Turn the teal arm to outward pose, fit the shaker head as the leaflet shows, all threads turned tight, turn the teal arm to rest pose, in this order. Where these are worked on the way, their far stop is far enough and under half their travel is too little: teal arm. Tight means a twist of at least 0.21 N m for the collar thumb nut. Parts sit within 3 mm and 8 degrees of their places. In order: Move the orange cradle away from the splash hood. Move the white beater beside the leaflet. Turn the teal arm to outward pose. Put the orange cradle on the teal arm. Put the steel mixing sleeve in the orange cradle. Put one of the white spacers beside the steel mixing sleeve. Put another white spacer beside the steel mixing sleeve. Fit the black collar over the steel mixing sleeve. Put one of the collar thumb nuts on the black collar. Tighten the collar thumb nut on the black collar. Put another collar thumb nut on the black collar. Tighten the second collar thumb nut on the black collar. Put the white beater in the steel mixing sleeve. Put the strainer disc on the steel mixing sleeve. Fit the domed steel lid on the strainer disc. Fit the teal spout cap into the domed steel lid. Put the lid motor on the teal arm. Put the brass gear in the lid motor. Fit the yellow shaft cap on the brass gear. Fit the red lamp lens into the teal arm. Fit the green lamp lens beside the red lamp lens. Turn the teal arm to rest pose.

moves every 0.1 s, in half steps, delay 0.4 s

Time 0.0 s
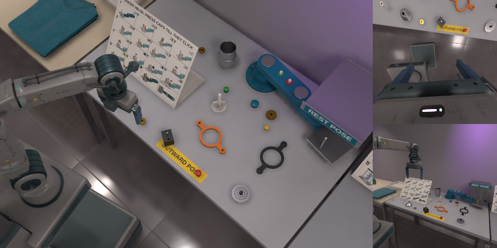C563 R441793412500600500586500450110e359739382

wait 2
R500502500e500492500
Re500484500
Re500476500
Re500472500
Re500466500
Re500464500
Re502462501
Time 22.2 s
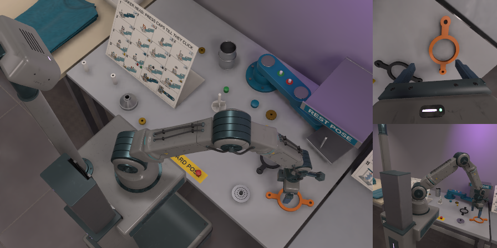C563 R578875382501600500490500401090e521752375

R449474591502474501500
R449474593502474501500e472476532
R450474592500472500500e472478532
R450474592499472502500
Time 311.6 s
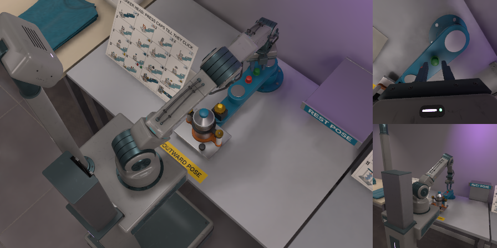C563 R559852494500600500599500513034e517755427

R484494485500538500536
R485494483501540498500
R486496484500540500500
R485496486500538500500
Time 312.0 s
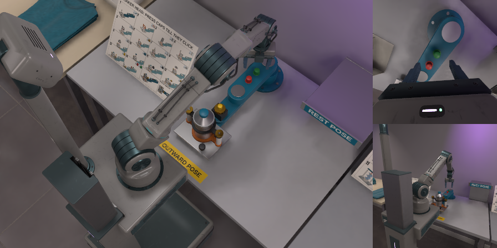C563 R556846491500600500599500488088e512749426

R485496486500538500500
R485502483500538500500
R486518484500536500500
R489528488500528500500
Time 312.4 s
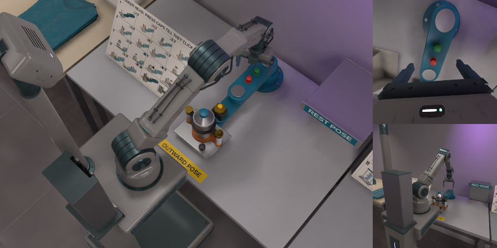C563 R553845488501600500593499463110e508745425

R494530494500516500500
R498524496
hold
R500502500
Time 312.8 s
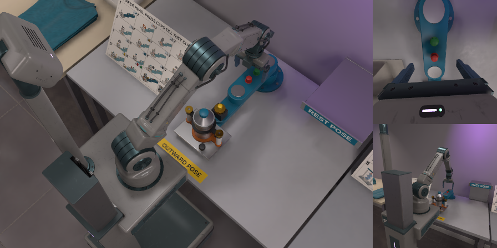C563 R550847484501600500577499436110e504742425

hold
hold
R502518501
R501538503
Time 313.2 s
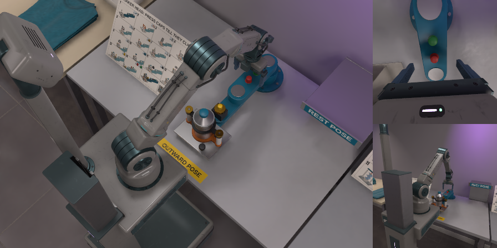C563 R549851484501600500574499433110e505743426

R499556502
R500560500
R501550498
R500534500
R498516499
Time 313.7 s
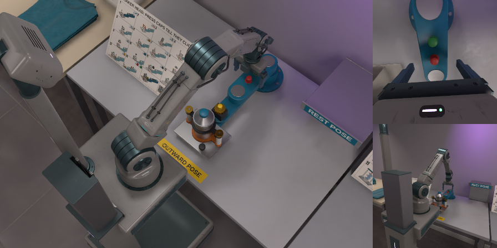C563 R549855484501600500574500433110e506745427

R500504500
hold
R500500500500502500460
R498500499500502500460
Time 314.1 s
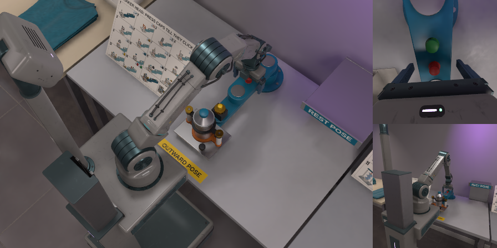C563 R550866484501600500574500433110e509750431

R498500499500500500460
R500500500500500500490
R500500500500500500490
R500500500500500500490
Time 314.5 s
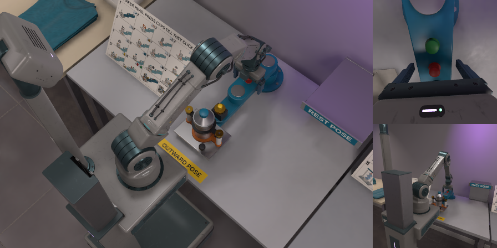C563 R550866484501600500574500433093e509750431

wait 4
R508500491500488500500
R518500483500478500500
R532500473497464501500e526510471
R541500470497456501500
R548500467498454499500
R550500471498458499500
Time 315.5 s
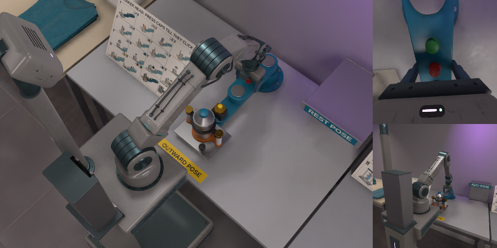C563 R549866484500600501575500433081e510750430

R550500475498462499500
R549500479498462499500
R550500482498462499500
R552500486500462500500
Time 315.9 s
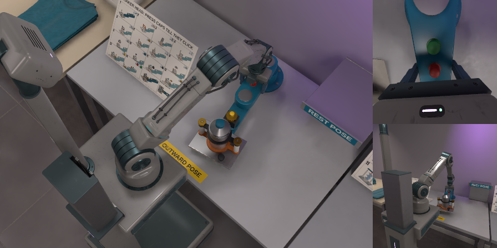C563 R555866480500600501589500455081e515752425

R551500490501464498500
R551500495501464498500
R552500498498464499500
R552500500498462499500
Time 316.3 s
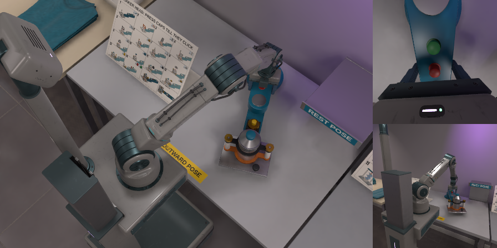C563 R564866477500600500598500482081e520756421

R552500505501462498500
R552500508501464498500
R552500512499464497500
R550500515499464497500
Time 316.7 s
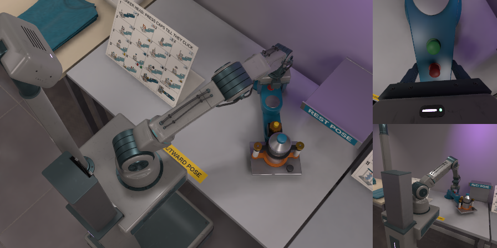C563 R573866476500600500600500509081e525762418

R547500519501464498500
R541500522501468498500
R535500520501474498500
R526500519501480498500
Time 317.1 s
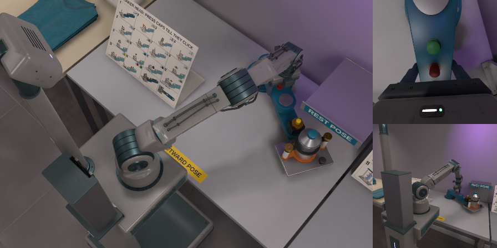C563 R582866477500600500593500536081e529769419

R521500516501484498500
R517500514501488498500
R509500508501496498500
R502500504499504497500
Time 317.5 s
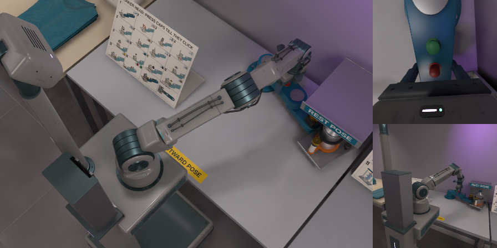C563 R588866480500600500584500555081e532777421

R501500503
R501500503500504500500
R502500501
hold
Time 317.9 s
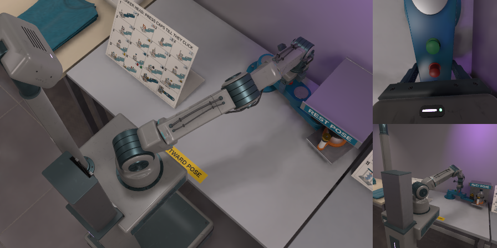C563 R591866482500600500578500563081e533780423

hold
R500500500500500500500
hold
hold
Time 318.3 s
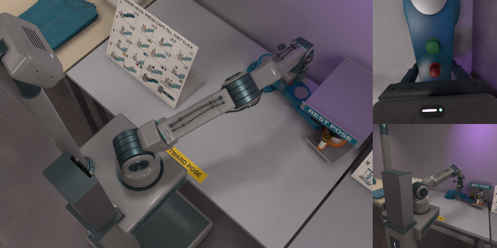C563 R591866482500600500578500562081e532780423

hold
R499500502500500500524
hold
hold
hold
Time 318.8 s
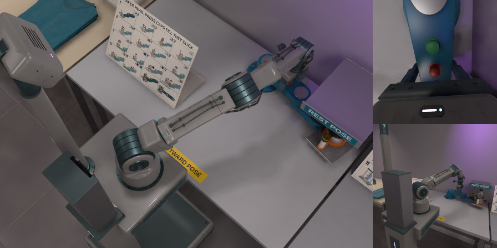C563 R591866482500600500578500562081e532779423

R501492498
R502474501500502500500
R502448501
R499420502
